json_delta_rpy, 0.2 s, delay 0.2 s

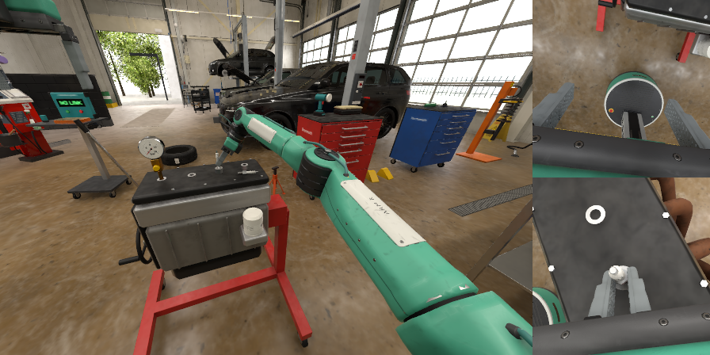R 849 -60 45, 15 55 -82, 96 -27 -1, 16. L 614 237 336, 0 0 -100, 0 -100 0, 110. Camera 142 -28 336, 84 -28 -47, -32 -95 0

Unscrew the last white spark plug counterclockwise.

{"right": {"position": {"x": -3.5, "y": -1.7, "z": 2.9}, "rotation": {"roll": -0.1, "pitch": -0.1, "yaw": -12.0}, "grip": 0.33}, "left": {"position": {"x": 0.0, "y": -0.1, "z": 0.0}}}
